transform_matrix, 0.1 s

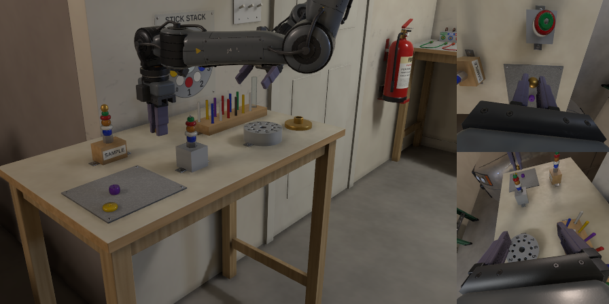R 442 -75 171, 17 81 -57, 98 -21 -1, 94. L 486 324 124, 1 0 -100, -94 34 0, 20. Base. Camera -189 1100 469, 48 -79 -37, -85 -52 -1
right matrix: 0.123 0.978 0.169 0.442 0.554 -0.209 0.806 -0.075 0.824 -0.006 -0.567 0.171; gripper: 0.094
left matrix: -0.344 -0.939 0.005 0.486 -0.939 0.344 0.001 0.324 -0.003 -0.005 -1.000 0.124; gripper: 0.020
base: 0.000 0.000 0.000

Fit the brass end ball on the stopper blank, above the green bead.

right matrix: 0.123 0.978 0.170 0.442 0.553 -0.210 0.806 -0.075 0.824 -0.006 -0.567 0.171
left matrix: 0.041 -0.999 -0.003 0.478 -0.999 -0.041 0.000 0.302 0.000 0.003 -1.000 0.148; gripper: 0.000
